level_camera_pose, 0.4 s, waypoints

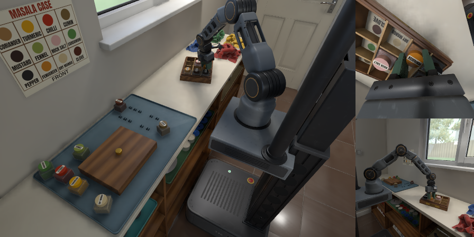R 192 636 1152, 18 97 13, 58 0 -82, 35. Base. Camera 703, 1 69 72, 100 -2 0
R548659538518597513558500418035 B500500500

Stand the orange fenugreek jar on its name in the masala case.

R548660538518597513558500418050
